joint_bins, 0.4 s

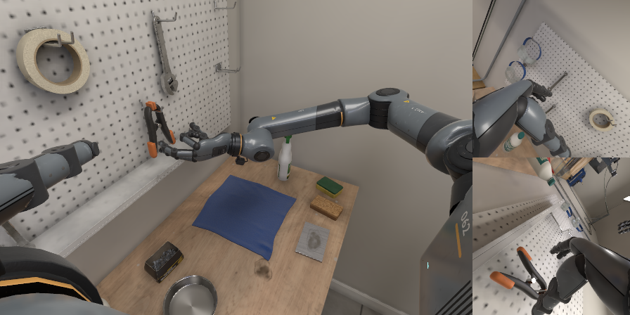R joints 54 71 -63 92 -111 -24 95, 708 -160 1298, 97 0 26, 1 100 -4, 96, tips 16 -13 122, 29 106 123, 6 107 124, -13 40 66. L joints 9 86 40 126 -104 70 -59, 487 237 1542, 70 -67 -25, -66 -74 13, 96, tips 17 13 122, 29 -106 124, 6 -107 125, -18 -107 121. Torso joints 840. Camera 272 264 1655, 42 -69 -59, -86 -51 -2

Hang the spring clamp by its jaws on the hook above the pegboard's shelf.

96 170 142 188 177 141 97 255 128 128 128 128 128 128 128 128 128 128 128 128 128 128 127 128 128 127 128 255 128 128 128 128 128 128 128 128 128 128 128 128 128
